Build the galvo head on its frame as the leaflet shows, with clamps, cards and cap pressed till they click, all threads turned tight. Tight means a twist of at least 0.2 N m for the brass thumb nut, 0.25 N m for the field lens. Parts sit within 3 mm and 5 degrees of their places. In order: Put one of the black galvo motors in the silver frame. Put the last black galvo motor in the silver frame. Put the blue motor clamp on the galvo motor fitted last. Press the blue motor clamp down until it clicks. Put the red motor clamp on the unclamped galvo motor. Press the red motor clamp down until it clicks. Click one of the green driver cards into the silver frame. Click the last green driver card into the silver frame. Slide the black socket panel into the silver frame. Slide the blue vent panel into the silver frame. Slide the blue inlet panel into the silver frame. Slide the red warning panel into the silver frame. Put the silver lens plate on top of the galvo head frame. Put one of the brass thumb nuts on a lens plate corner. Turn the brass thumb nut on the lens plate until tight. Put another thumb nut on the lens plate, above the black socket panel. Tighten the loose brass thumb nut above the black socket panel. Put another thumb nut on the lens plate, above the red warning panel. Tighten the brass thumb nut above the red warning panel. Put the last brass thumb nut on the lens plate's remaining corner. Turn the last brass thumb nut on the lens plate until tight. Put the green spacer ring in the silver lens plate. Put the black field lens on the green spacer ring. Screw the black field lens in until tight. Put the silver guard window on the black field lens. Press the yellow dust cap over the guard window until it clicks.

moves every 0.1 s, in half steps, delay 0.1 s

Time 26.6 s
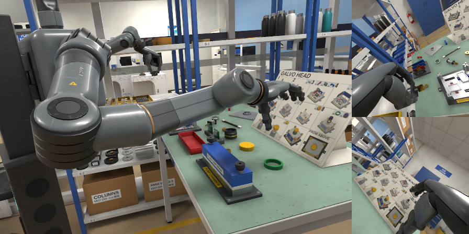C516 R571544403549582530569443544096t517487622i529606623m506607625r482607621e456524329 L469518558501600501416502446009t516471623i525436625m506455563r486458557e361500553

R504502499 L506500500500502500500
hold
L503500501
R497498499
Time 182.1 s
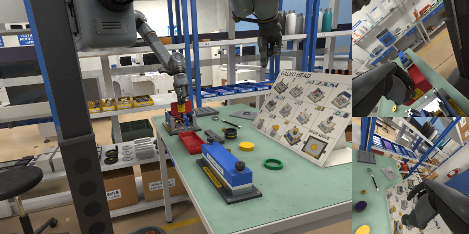C516 R582512451500600500560500580023t517519624i526573625m506544575r487540567e517447358 L504554509502600495482505598000t516460623i524446624m506446624r487458557e452450578

hold
L501506504502500499500
L504512507
L505518511504498501500
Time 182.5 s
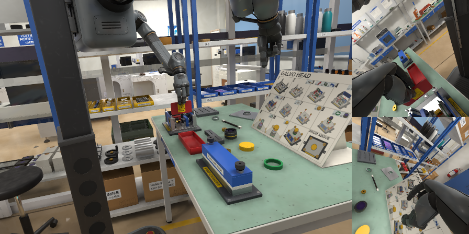C516 R581512451500600500560500580023t517519624i526573625m506544575r487540567e517447358 L504554509502600496481505598000t516460623i524446624m506446624r487458557e452450578

L507520510
L504516507503500501500
L500508500
L499504498
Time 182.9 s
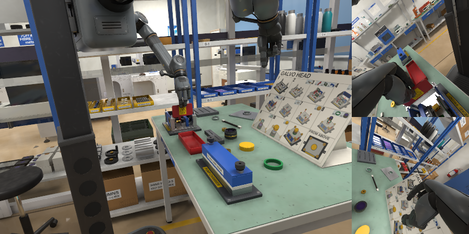C516 R582512451500600500560500580023t517519624i526573625m506544575r487540567e517447358 L505558511501600498481502598000t516460623i524446624m506446624r487458557e453452577

hold
L500502500
L499502503
L499500504
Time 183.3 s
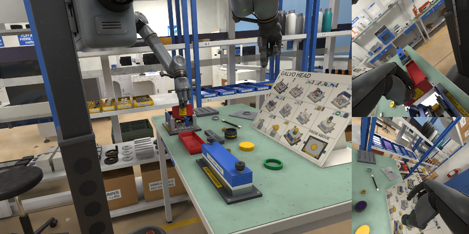C516 R582512451500600500560500580023t517519624i526573625m506544575r487540567e517447358 L505559511501600498481502598000t516460623i524446624m506446624r487458557e454453577

hold
L500502500
L499504498
L497504499
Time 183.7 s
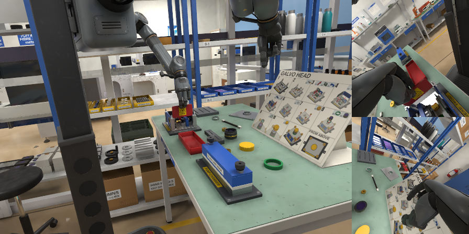C516 R581512451500600500560500580023t517519624i526573625m506544575r487540567e517447358 L505559511501600498481502598000t517460623i524446624m506447624r487458557e453453577

hold
L500502500
L504502501
hold
L505502503
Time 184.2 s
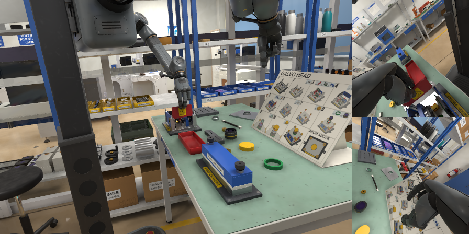C516 R581512451500600500560500580023t517519624i526573625m506544575r487540567e517447358 L504560511501600498481502598000t517460623i524446624m506447624r487458557e453454577

L504504501
hold
L503506501
L503508503
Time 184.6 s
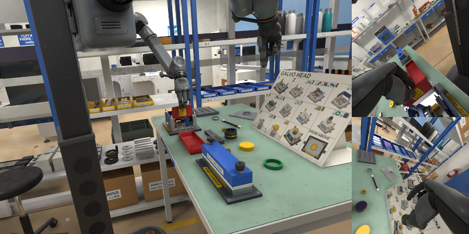C516 R581512451500600500560500580023t517519624i526573625m506544575r487540567e517447358 L504560511501600498481502598000t517460623i524446624m506447624r487458557e454454577

L503508503
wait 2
L503502503
L503494503
L503488501
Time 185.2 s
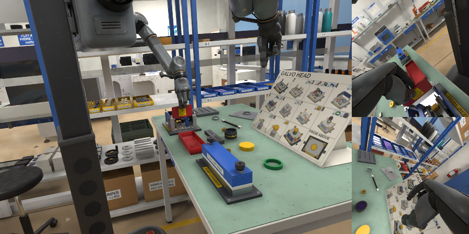C516 R581512451500600500560500580023t517519624i526573625m506544575r487540567e517447358 L504560511501600498481502598000t517460622i524446624m506447624r487458557e453454577

L500484500
L498488501
Lt504473487i499517492m500514493r500499499
hold
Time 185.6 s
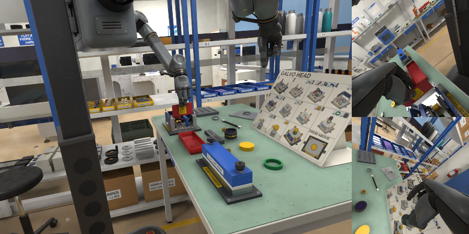C516 R582512451500600500560500580023t517519624i526573625m506544575r487540567e517447358 L505557511501600498481502598000t517460623i524446624m506447624r487458557e453452577

hold
L501504497
L501508497497502499500
L501508497
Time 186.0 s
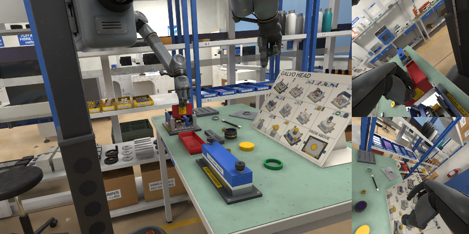C516 R582512451500600500560500580023t517519624i526573625m506544575r487540567e517447358 L505557511501600498481502598000t517460623i524446624m506447625r486457556e453452577

L500506500499502498500
L498504501
hold
L500502500
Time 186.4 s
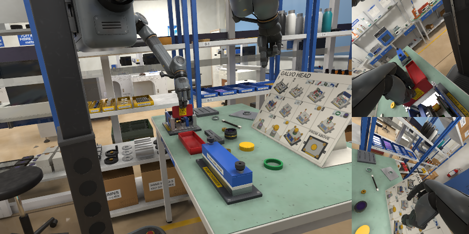C516 R581512451500600500560500580023t517519624i526573625m506544575r487540567e517447358 L505559511502600497482503598000t517460623i524446624m506447625r486457556e453454577

L501502497
hold
L501500497
L500502500
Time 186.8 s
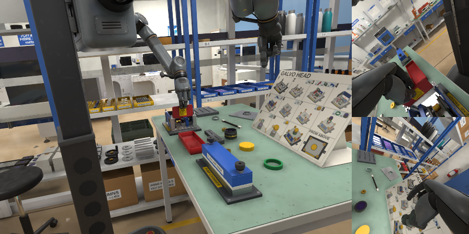C516 R582512451500600500560500580023t517519624i526573625m506544575r487540567e517447358 L505559510502600497482503598000t517460623i524446624m506447625r486457556e453454577

L501502502
L501502502
L503502501
L500502500
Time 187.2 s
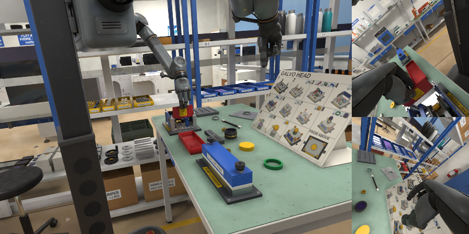C516 R581512451500600500560500580023t517519624i526573625m506544575r487540567e517447358 L505560511502600497482503598000t517460623i524446624m506447625r486457556e453454577

L496502499
hold
L496502499
hold
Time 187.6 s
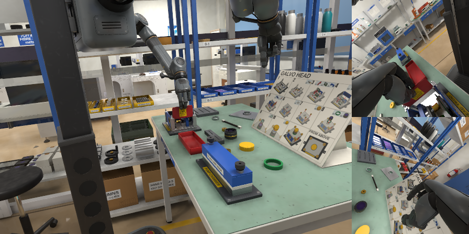C516 R582512451500600500560500580023t517519624i526573625m506544575r487540567e517447358 L505560510502600497482503598000t517460623i524446624m506447625r486457556e453455577

L500502500
L500504500
L500504500
hold
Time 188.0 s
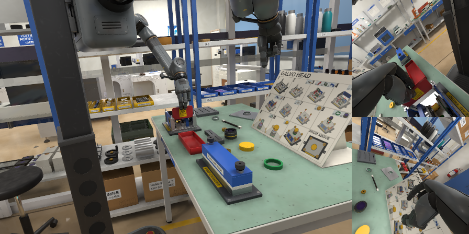C516 R582512451500600500560500580023t517519624i526573625m506544575r487540567e517447358 L505561510502600497482503598000t517460623i524446624m506447625r486457556e453455577

L500500500
L500500500
hold
L500500500
L500504500
L500506500
L499508498
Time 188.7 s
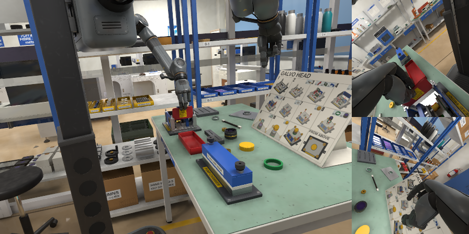C516 R582512451500600500560500580023t517519624i526573625m506544575r487540567e517447358 L505562510502600497482503598000t517460623i524446624m506447625r486457556e453456576

L499508498
hold
hold
hold
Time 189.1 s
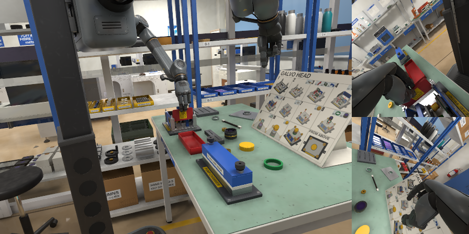C516 R582512451500600500560500580023t517519624i526573625m506544575r487540567e517447358 L505563510502600497482503598000t517460623i524446624m506447625r486457556e454457576

L500508500
L500520500
L499536498
L501546497
L499540498
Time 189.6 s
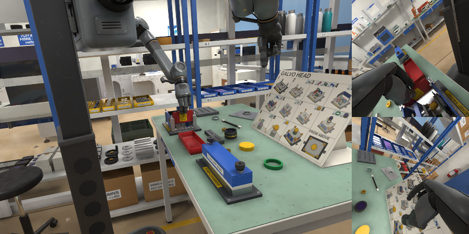C516 R581512451500600500560500580023t517519624i526573625m506544575r487540567e517447358 L505568510502600497482503598000t517460623i524446624m506447625r486457556e454461575

L499528496
L501514496
hold
hold
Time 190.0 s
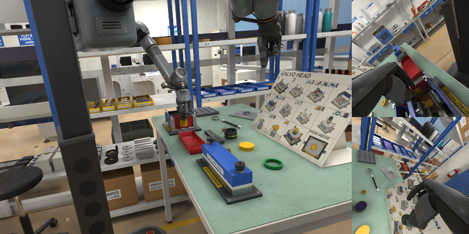C516 R581512451500600500560500580023t517519624i526573625m506544575r487540567e518447358 L505574510502600497482503598000t517461623i524446624m506447624r486457556e454466574

hold
L499502498t502479491i499513495m500511494
L499500498t501493497i500504498m500504498
Lt500501500i500499500m500499500
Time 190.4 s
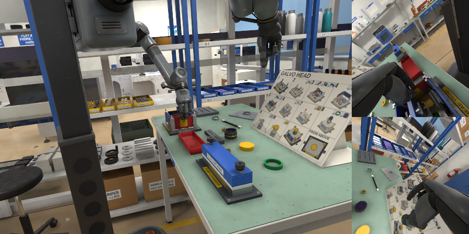C516 R581512451500600500560500580023t517519624i526573625m506544575r487540567e517447358 L505574510502600497482503598000t516461623i524446624m506447624r486457556e454466574

L501498497t500501500
Lt500501500i500498500m500498500
L500496500t500501500i500497500m500497500
L500490500t500503500i500495500m500494500r500501502
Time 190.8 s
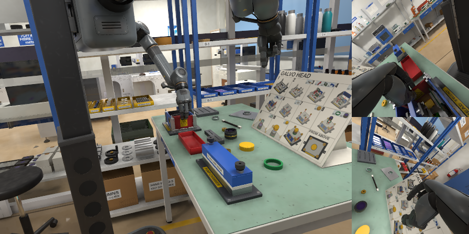C516 R581512451500600500560500580023t517519624i526573625m506544575r487540567e517447358 L505573510502600497483503598003t516465623i524444624m506445624r486457556e454465574

L500482500t500504500m500494500r500501505
L498468501i500497500r500501506
L498460501t500501500i500498500r500501505
L500472500r500501505
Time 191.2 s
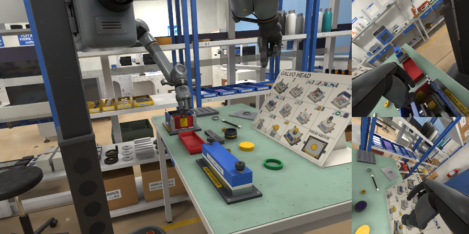C516 R582512451500600500560500580023t517519624i526573625m506544575r487540567e517447358 L505568510502600497482503598012t516468623i525440624m506439624r487458561e454462575

L500490500r500501504
L500498500r500501503
Lr500501502
hold
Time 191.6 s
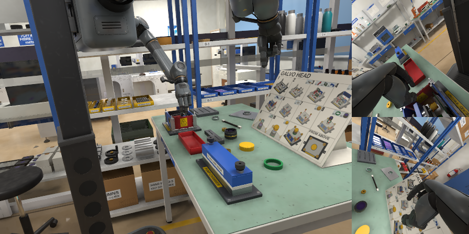C516 R582512451500600500560500580023t517519624i526573625m506544575r487540567e517447358 L505566510502600497482503598012t516468623i525439624m506439625r487460566e454459576

hold
hold
hold
Rt500499500i500502501m500500501
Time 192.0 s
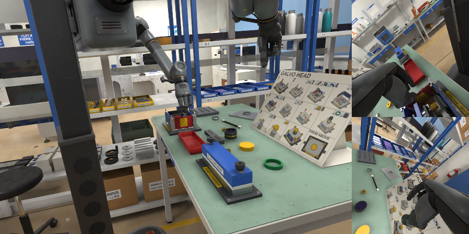C516 R581512451500600500560500580023t517519624i526573625m506544575r487540567e517447358 L505566510502600497482503598012t516468623i525439624m506439625r487460567e454459576

Rt500492501i501511502m500502513
Rt500480501i502522501m500515534
Rt500473499i503528498m500545546
Rt500476497i502521497m500555535
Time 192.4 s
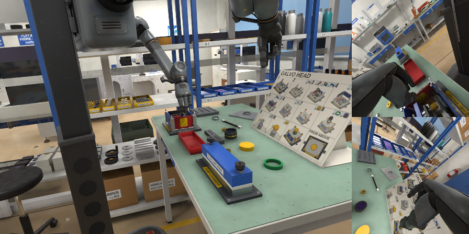C516 R582512451500600500560500580046t516506625i527589627m506549599r487540567e517447358 L505566510502600497482503598012t516468623i525439624m506439625r487460567e454459576

Ri501512497m500546516
Rm500527501
Rm500511499
Rm500505499
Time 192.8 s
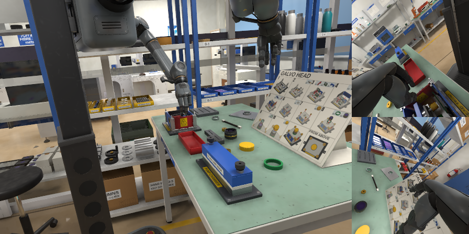C516 R582512451500600500560500580096t516488622i529606624m506602625r487540567e517447358 L505566510502600497482503598012t516468623i525439624m506439625r487460567e454459576

L500482500498496501500
L503456501497490503500
L506448505494478500500
L509462508489464497500
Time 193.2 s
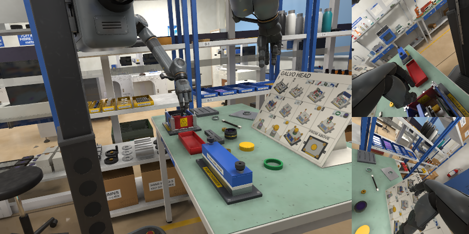C516 R582512451500600500560500580096t516487622i529606623m506607624r487540567e517447358 L505561510501600496479504598012t516468623i525439624m506439625r487460567e453456577

L509476510484452495500
L510482512483448493500
L510482512484448490500
L511482509484446490500
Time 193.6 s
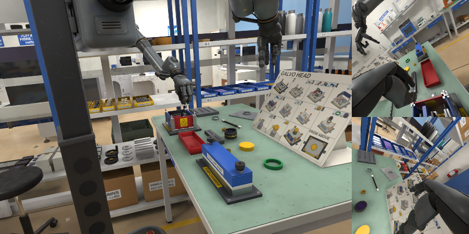C516 R581512451500600500560500580096t516487622i529606623m506607624r487540567e517447358 L508554512509599486446517582012t516468623i525439624m506439625r487460567e439458581

L511484509486446488500
L511484509489446485500
L511484509491446484500
L511482509491446484500
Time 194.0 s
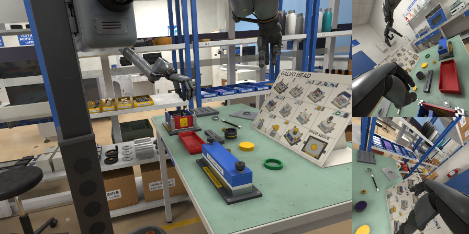C516 R582512451500600500560500580096t516487622i529606623m506607624r487540567e517447358 L511551514524596483421530553012t516468623i525439624m506439625r487460567e418470581

L511484509493446483500e410586440
L511484507495446483500e421584428
L513484507496446480500e433584418
L513484507498446480500e443582409
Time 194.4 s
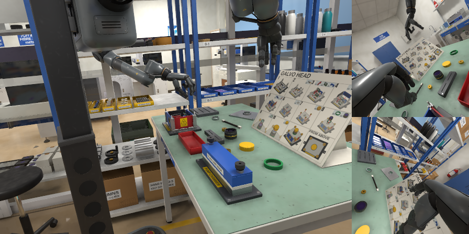C516 R581512451500600500560500580096t516487622i529606623m506607624r487540567e517447358 L513548516538592489411540523012t516468623i525439624m506439625r487460567e400487570

L513484507500446481500e458576404
L512482505503444482500e476570403
L511486503504452484500
L509490501502464487500
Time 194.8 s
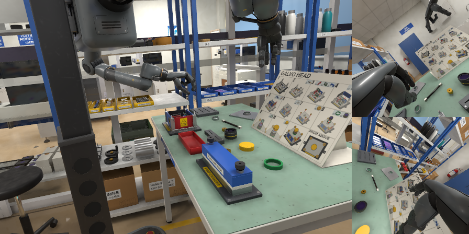C516 R581512451500600500560500580096t516487622i529606623m506607624r487540567e517447358 L515543518552585510417553484012t516468623i525439624m506439625r487460567e391503551

L506494500502480493500
L503498501501492497500
hold
hold
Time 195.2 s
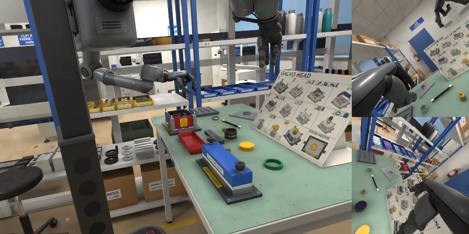C516 R582512451500600500560500580096t516487622i529606623m506607624r487540567e517447358 L517542518554582518422557474012t516468623i525439624m506439625r487460567e391508542

hold
B500500503
B500500512
B500500524
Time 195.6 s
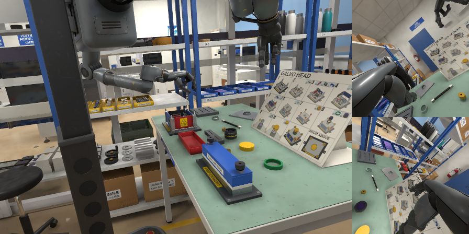C516 R581512451500600500560500580096t516487622i529606623m506607624r487540567e518447358 L516542519554582518422557474012t516468623i525439624m506439625r487460567e390508542

R499500504 B500500537
B500500548
L499500503 B500500557
B500500565
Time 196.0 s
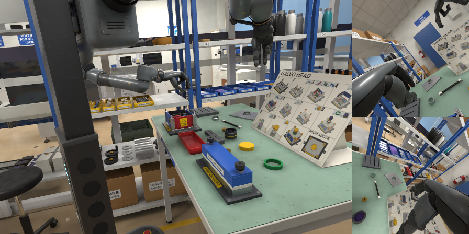C516 R581512470500600500550500587096t516487622i529606623m506607624r487540567e526447368 L508542529552582524426557465012t516468623i525439624m506439625r487460567e382508538

L498500501 B500500570
R499498503 B500500576
B500500578
B500500580
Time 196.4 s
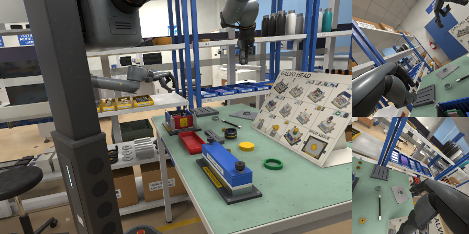C516 R574512502500600500531500595096t516487622i529606623m506607624r487540567e542447390 L490542544546582534435557450012t516468623i525439624m506439625r487460567e366508527

L498500501 B500500579
B500500577
R499500498 B500500572
B500500565
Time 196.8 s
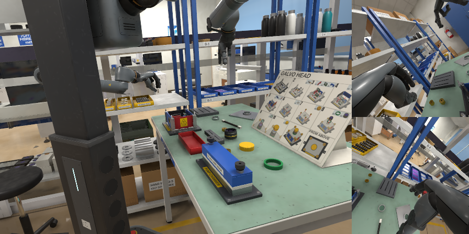C516 R558512535500600500508500600096t516487622i529606623m506607624r487540567e554447419 L468542557537582544448557437012t516468623i525439624m506439625r487460567e350508511

B500500557
R501500497 B500500548
B499500538
L502498499 B499500526
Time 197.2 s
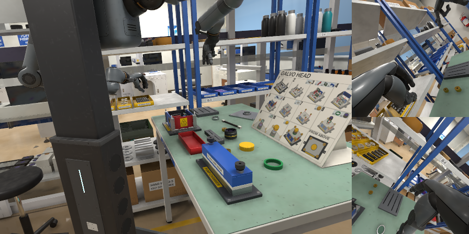C516 R544512555500600499491501600096t516487622i529606623m506607624r487540567e558447441 L450542562529582549459557429012t516468623i525439624m506439625r487460567e341508496

R501500497 B500500514
R503500497 L504498499
hold
L502502499
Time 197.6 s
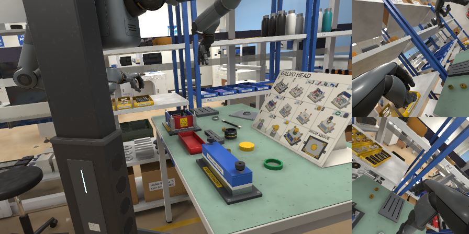C516 R540512559500600500488500599096t516487622i529606623m506607624r487540567e558447448 L446542562527582550462557427012t516468623i525439624m506439625r487460567e339508492

hold
R499498498
hold
hold
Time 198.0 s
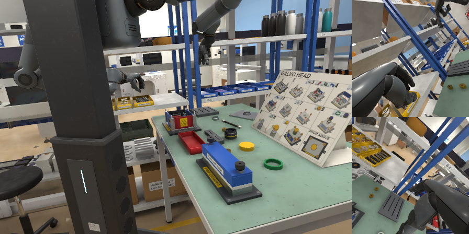C516 R540512559500600500488500599096t516487622i529606623m506607624r487540567e558447448 L447542562527582550462557428012t516468623i525439624m506439625r487460567e340509492

hold
R508510500500506500500t501502501i500498501m500497500
R520522498500512500500t500507501i499493501m500492500
R537542497500524500500t500511501i499489501m500487500
